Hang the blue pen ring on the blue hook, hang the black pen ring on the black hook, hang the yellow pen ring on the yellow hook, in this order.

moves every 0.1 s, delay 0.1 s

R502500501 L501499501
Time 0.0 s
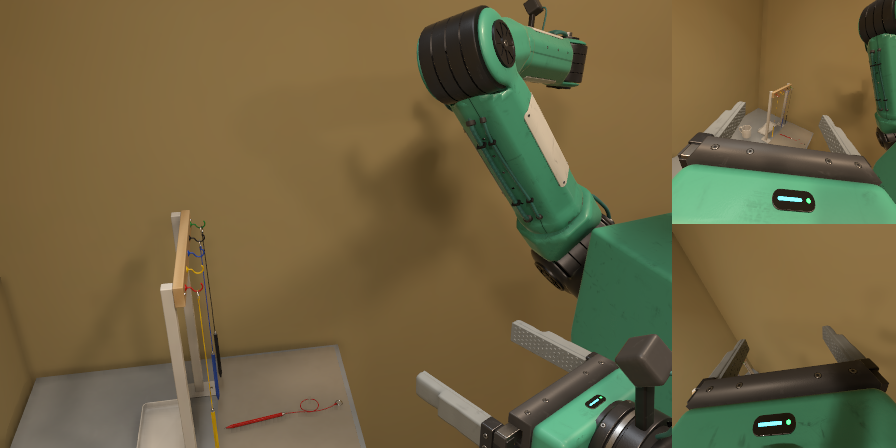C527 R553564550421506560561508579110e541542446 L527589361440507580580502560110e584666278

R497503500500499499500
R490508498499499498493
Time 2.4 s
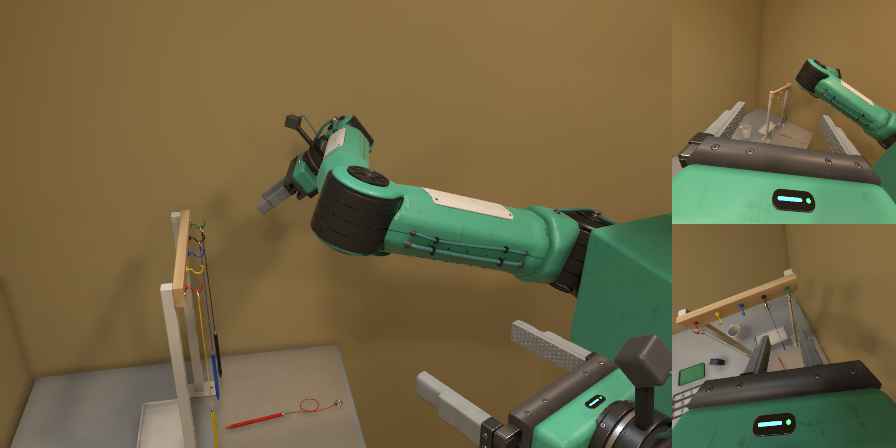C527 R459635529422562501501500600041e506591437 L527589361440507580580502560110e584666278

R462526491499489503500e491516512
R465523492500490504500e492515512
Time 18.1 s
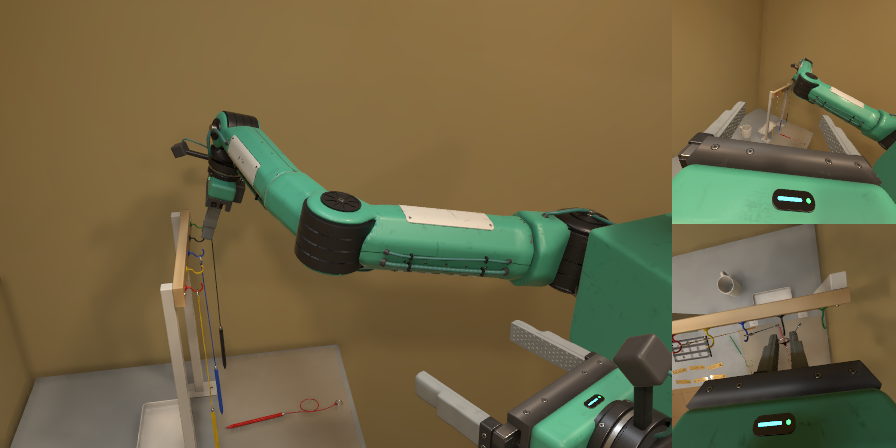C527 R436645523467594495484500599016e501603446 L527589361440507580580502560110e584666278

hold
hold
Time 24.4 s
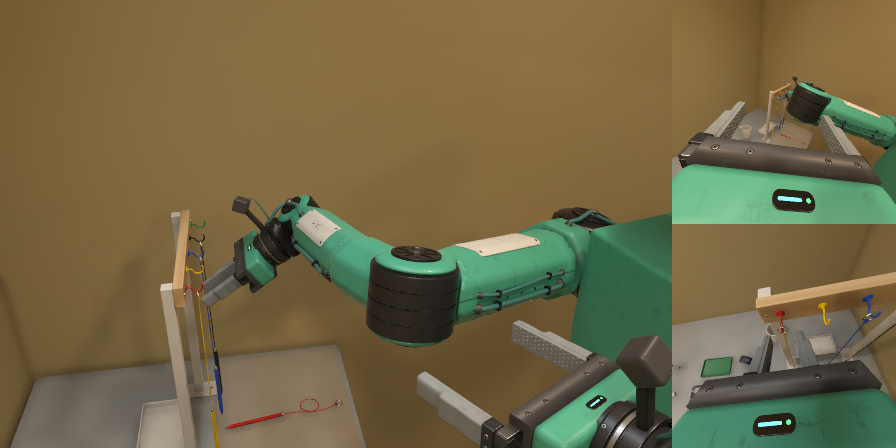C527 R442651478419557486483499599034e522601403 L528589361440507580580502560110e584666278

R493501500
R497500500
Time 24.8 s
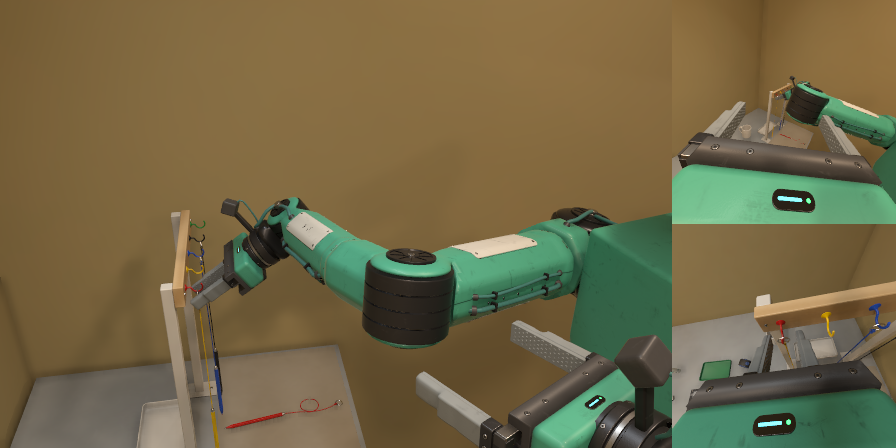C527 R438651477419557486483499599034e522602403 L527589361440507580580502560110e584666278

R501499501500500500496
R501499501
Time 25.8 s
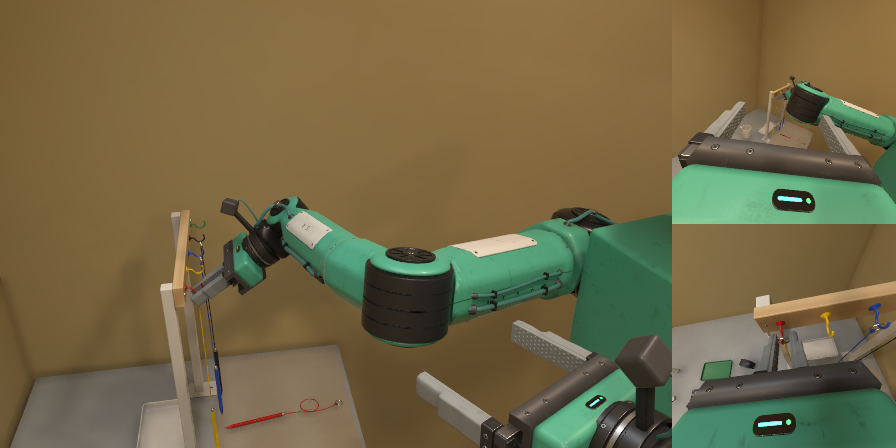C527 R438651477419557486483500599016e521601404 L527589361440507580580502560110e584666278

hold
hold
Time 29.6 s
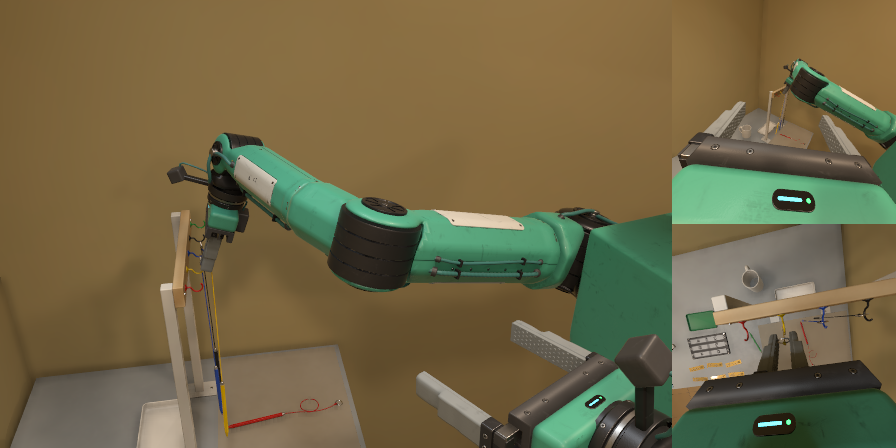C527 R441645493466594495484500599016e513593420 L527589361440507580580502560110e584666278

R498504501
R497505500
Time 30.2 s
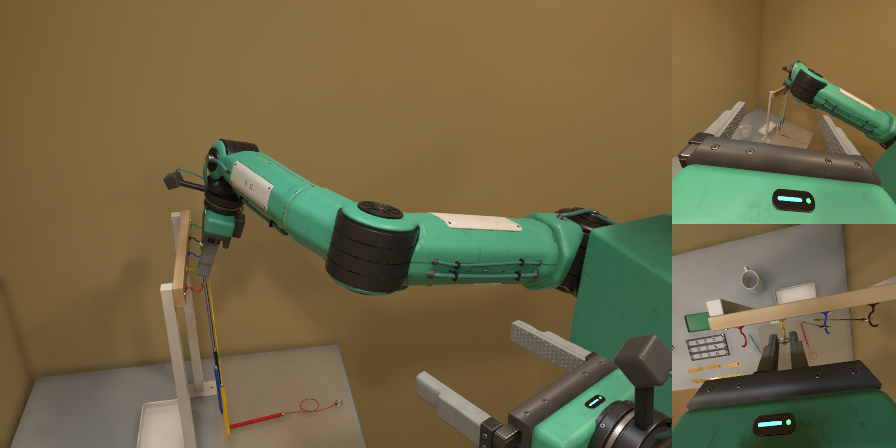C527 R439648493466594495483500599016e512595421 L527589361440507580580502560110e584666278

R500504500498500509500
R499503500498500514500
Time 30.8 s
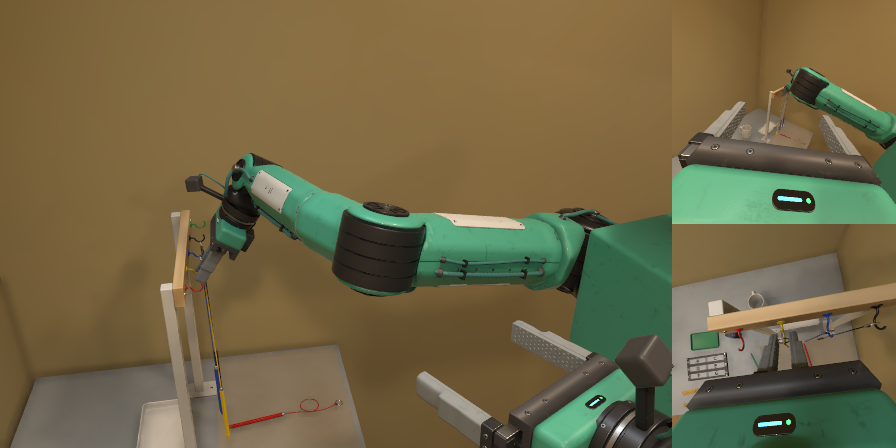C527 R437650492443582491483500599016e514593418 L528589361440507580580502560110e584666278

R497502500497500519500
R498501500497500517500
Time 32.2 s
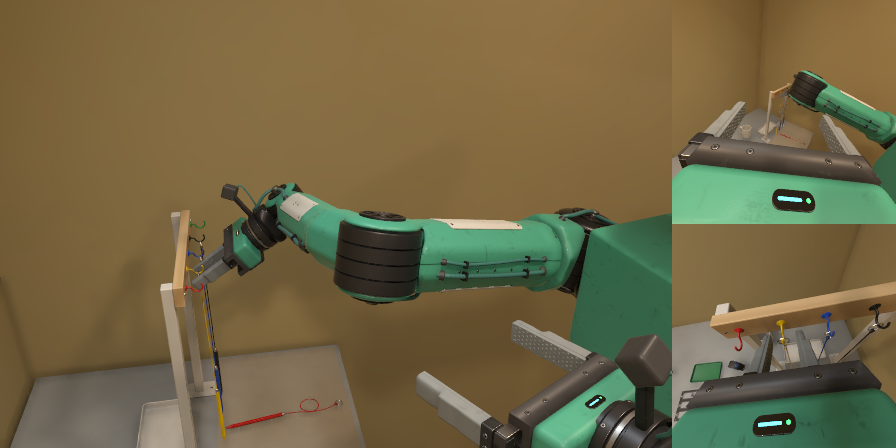C527 R435651492419557486483500599034e514596417 L527589361440507580580502560110e584666278

R508498502500500499500e501496500
R516496503500500498500e503493498
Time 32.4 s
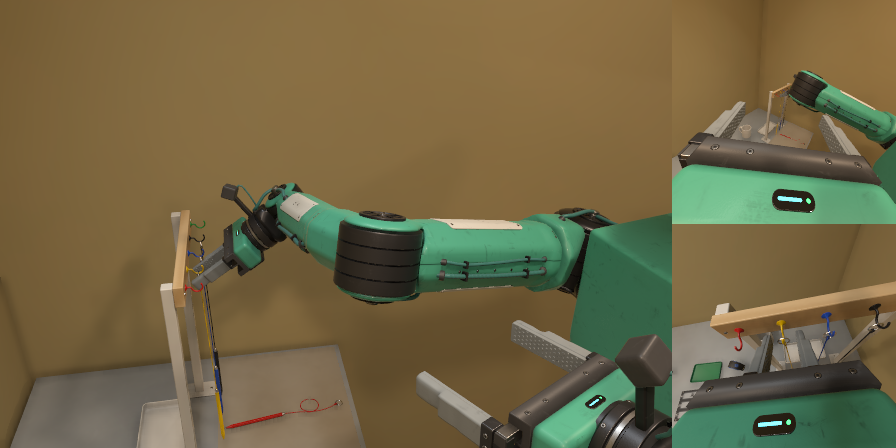C527 R435651492419557486483500599034e514596417 L527589361440507580580502560110e584666278

R526492504501500496500e505491497
R534488505501500495500
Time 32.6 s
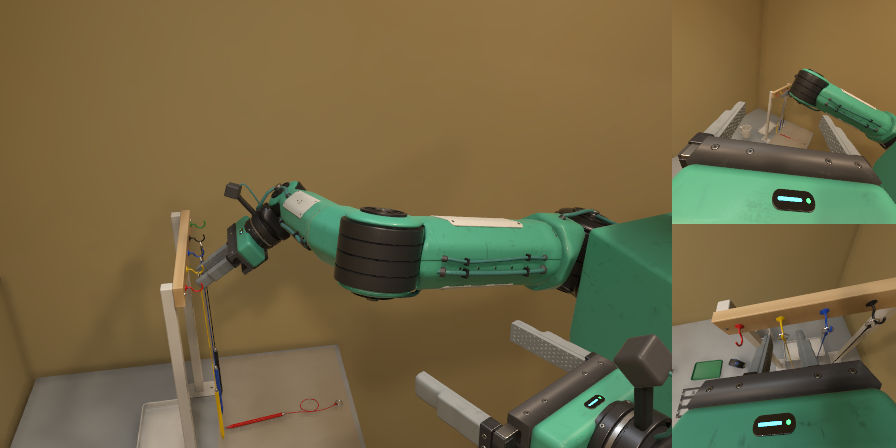C527 R438650493420558486483500599034e514594417 L527589361440507580580502560110e584665278

R536483506501500495500
R534480506501500495500
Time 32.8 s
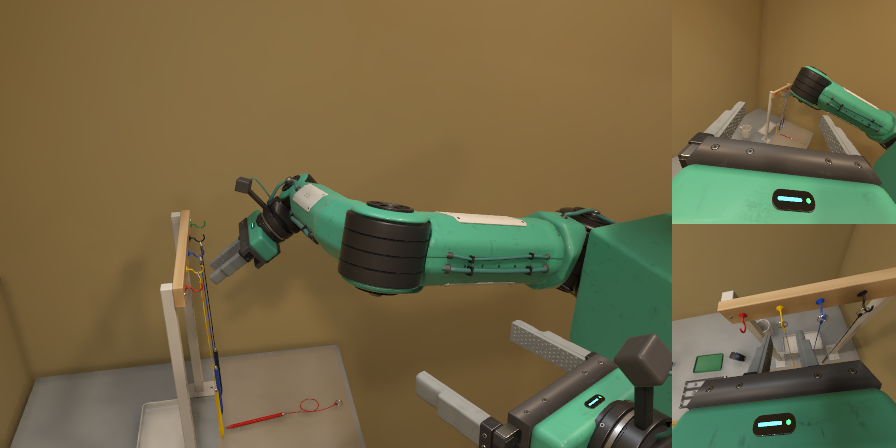C527 R445648494422561487483500599034e516592416 L527589361440507580580502560110e584665278

R527482505500500495500
R519485504500500496500
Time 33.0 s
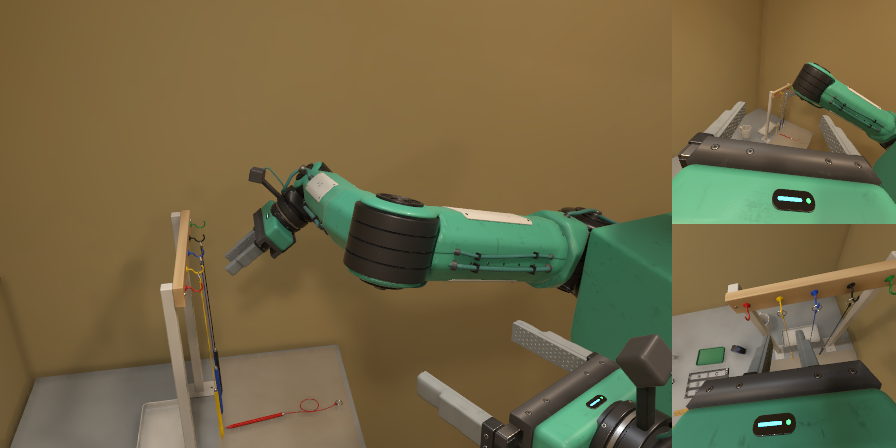C527 R452644495424564488484499599034e518589415 L528589361440507580580502560110e584666278

R511490503
Re502495501
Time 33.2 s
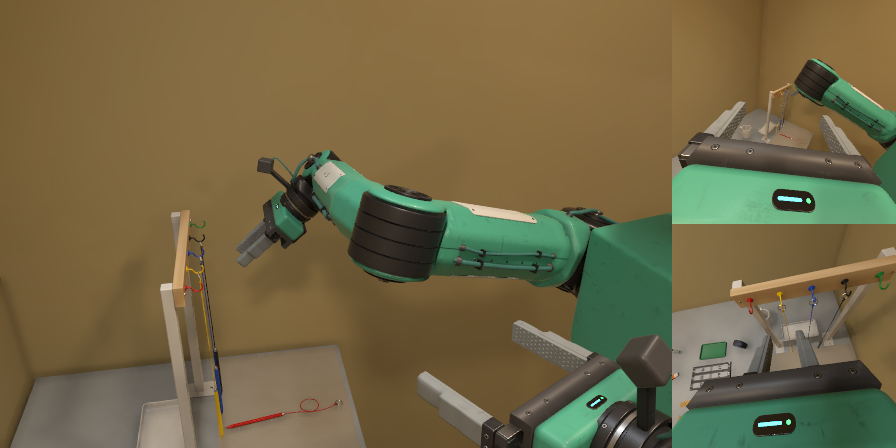C527 R457641496426566488484500599034e519586415 L528589361440507580580502560110e584666278

hold
hold
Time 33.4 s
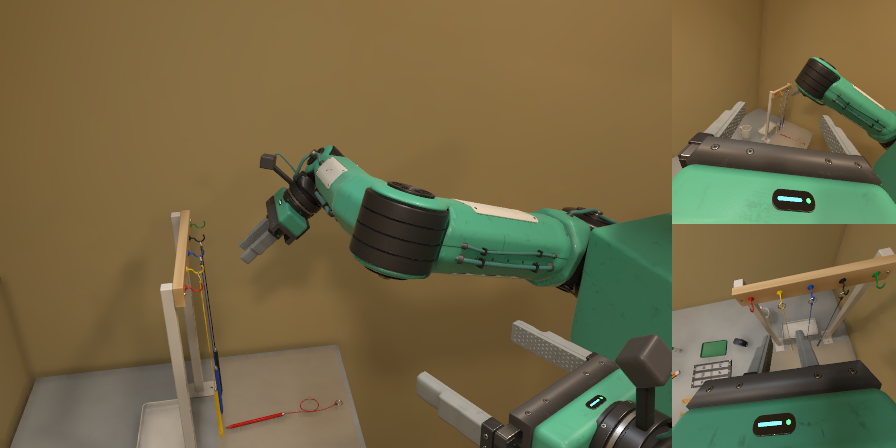C527 R457640496427567488484500599034e519585415 L527589361440507580580502560110e584666278

hold
hold
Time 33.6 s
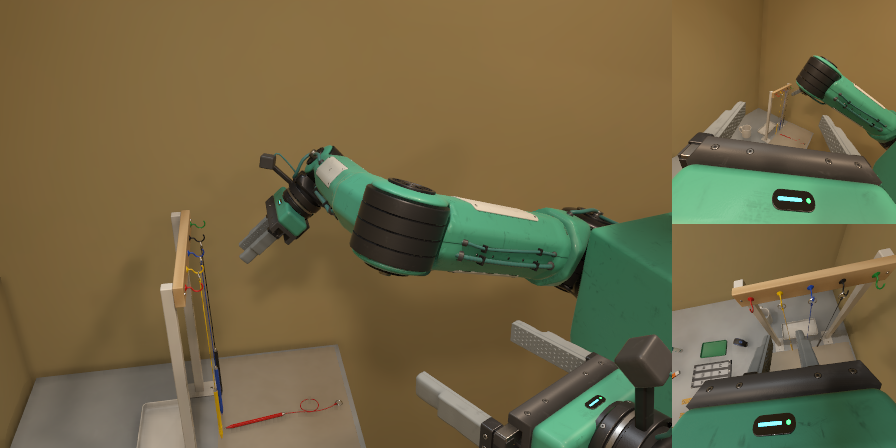C527 R457640496426567488484500599034e520585415 L527589361440507580580502560110e584666278

hold
hold
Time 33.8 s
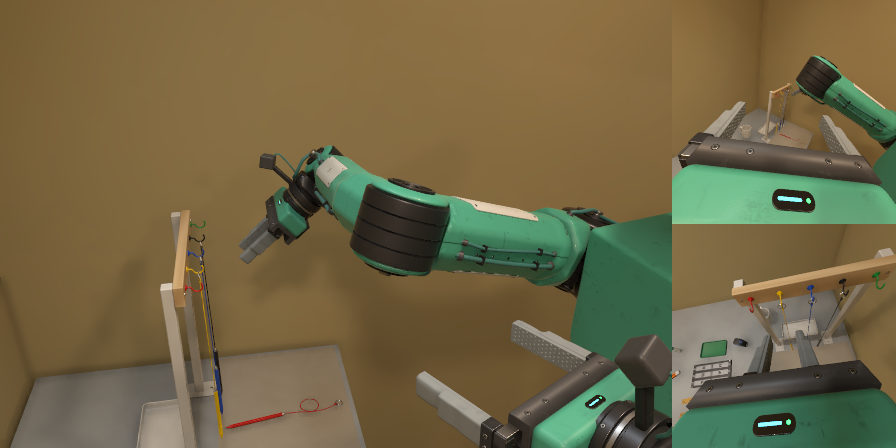C527 R457640496427567488484500599034e520585415 L527589361440507580580502560110e584666278

hold
hold
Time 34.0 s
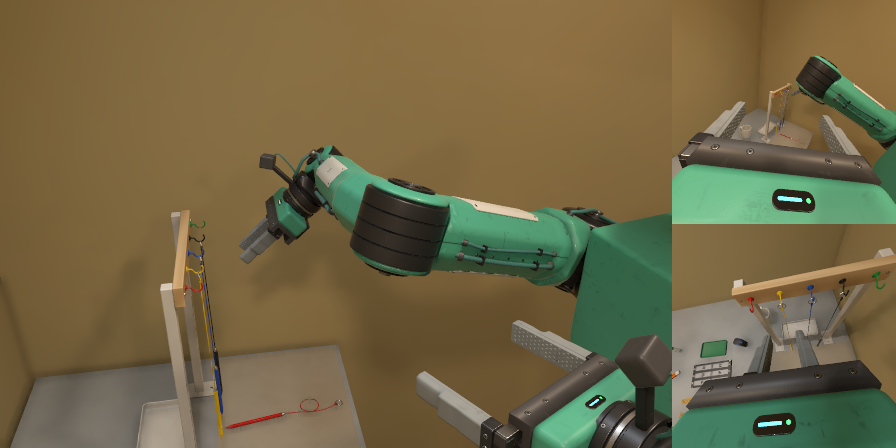C527 R457640496427567488484500599034e520585415 L527589361440507580580502560110e584666278

hold
hold
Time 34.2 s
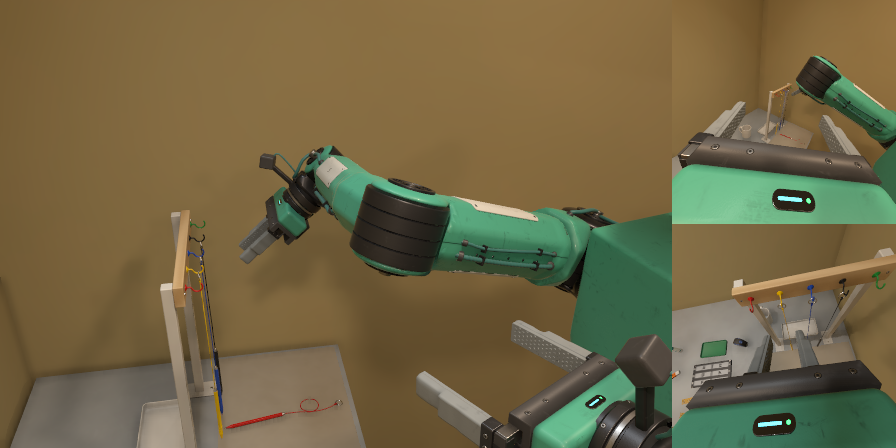C527 R457640496427567488484500599034e520585415 L527589361440507580580502560110e584666278

done
